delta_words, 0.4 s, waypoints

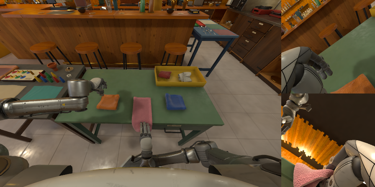R 16 606 238, -4 15 99, -1 -99 15, 4, tips 16 37 135, 26 56 136, 7 59 137, -11 52 132. L -253 482 429, 1 98 18, -1 18 -98, 42, tips 14 -22 134, 25 -79 135, 7 -80 135, -11 -80 131. Base. Head 0 50. Camera 1414, 0 77 64, 100 0 0

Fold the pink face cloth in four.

R up 19 away 8 tipnear 12 ccw 1 close 4t503522492i496487495m499491496r500499499 L right 0 open 1t500500500i500499500m500501500 B500500500
